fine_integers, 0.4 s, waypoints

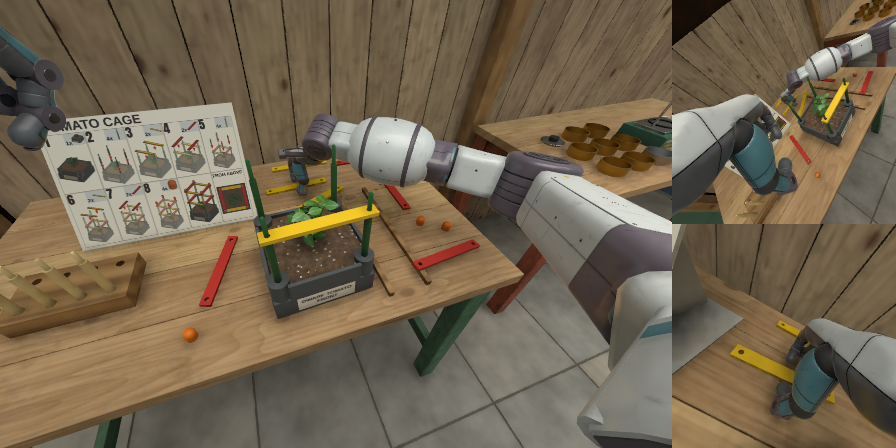R 908 -313 0, 6 13 -99, 98 -19 4, 23, tips 24 28 133, 25 89 135, 8 54 93. L 520 77 395, 0 0 -100, -71 70 0, 23, tips 24 -28 133, 25 -89 135, 9 -54 93. Base. Head -32 43. Camera 248 -44 494, 62 -39 -68, -53 -85 0
90774,-31288,-20,-23690,-19616,-2008,2345,2421,2756,13326,2496,8873,13504,817,5410,9260,51975,7707,39502,12140,-28955,64,2332,2429,-2790,13331,2487,-8890,13499,855,-5435,9277,0,0,0,-5635,7537

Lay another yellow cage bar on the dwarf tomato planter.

90777,-31316,-114,-23709,-19622,-2024,1835,2403,3191,13366,2496,8373,13504,819,5409,9249,51991,7703,39485,12140,-28955,66,2356,2432,-2786,13333,2475,-8967,13469,857,-5478,9229,6,-11,-6,-5610,7531
